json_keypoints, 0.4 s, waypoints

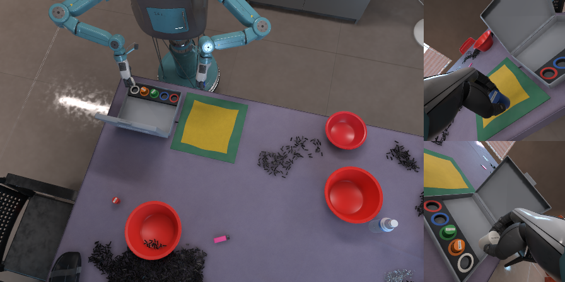R 441 -190 182, 0 0 -100, 99 14 0, 25, tips 15 27 124, 21 68 125, 4 67 125. L 440 190 182, 0 0 -100, -99 14 0, 25, tips 16 -26 124, 20 -67 126, 4 -66 125. Base. Camera 1278 372 1800, -31 -7 -95, -6 100 -5
{"right": {"points": [440.5, -190.0, 301.5, 418.4, -193.3, 181.5, 463.2, -186.9, 181.6], "thumb": [15.1, 26.9, 124.0], "index": [21.4, 67.6, 125.1], "middle": [3.9, 66.8, 125.0]}, "left": {"points": [440.4, 189.5, 302.1, 417.8, 192.8, 182.2, 462.8, 186.6, 182.1], "thumb": [15.8, -26.3, 124.3], "index": [20.2, -67.3, 125.5], "middle": [3.9, -66.2, 124.6]}, "base": [0.0, 0.0, 0.000]}

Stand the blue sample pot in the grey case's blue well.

{"right": {"points": [440.6, -189.4, 301.7, 425.9, -191.8, 181.7, 455.7, -187.5, 181.8], "thumb": [18.1, 53.0, 115.0], "index": [20.3, 49.6, 119.3], "middle": [4.9, 58.8, 122.0]}, "left": {"points": [440.4, 190.2, 302.1, 425.2, 192.3, 182.1, 455.4, 188.2, 182.1], "thumb": [18.8, -51.4, 116.2], "index": [19.6, -48.0, 119.5], "middle": [3.9, -59.3, 121.8]}, "base": [-22.4, -43.4, -0.028]}
